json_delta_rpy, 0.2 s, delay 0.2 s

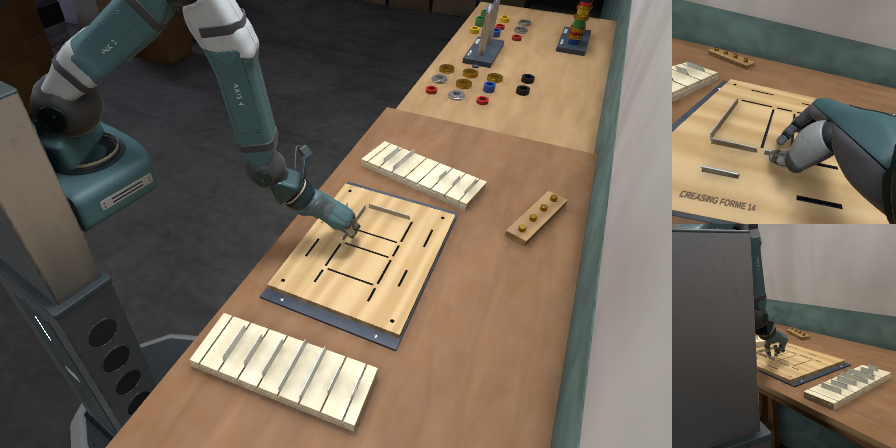R 355 -405 42, 49 1 -87, -3 -100 -3, 4, tips 15 33 124, 16 61 125, 6 44 70. Base. Camera -307 -861 769, 60 44 -66, 59 -81 0

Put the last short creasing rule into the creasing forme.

{"arm": {"position": {"x": -34.0, "y": -21.4, "z": 12.2}, "rotation": {"roll": -0.4, "pitch": 1.8, "yaw": -2.2}}}
